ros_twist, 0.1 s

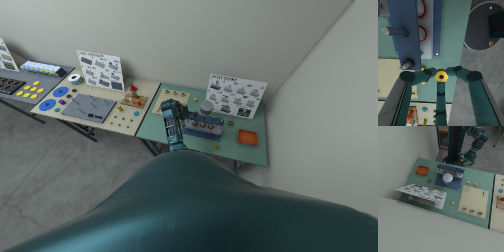R 530 -13 188, 0 0 -100, -68 74 -1, 23, tips 0 -19 152, 18 10 152, -17 10 152. Base. Camera 96 -8 902, 49 -6 -87, -12 -99 0

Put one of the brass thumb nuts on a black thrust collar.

twist: {linear: {x: 0.084, y: -0.039, z: 0.106}, angular: {x: -0.01, y: -0.01, z: 0.71}}
gripper: {position: 0.008}
thumb: {thumb_x: 0.000, thumb_y: 0.000, thumb_z: 0.000}
index: {index_x: 0.000, index_y: 0.000, index_z: 0.000}
middle: {middle_x: 0.000, middle_y: 0.000, middle_z: 0.000}
cmd_vel: {linear: {x: 0.000, y: 0.000}, angular: {z: 0.00}}
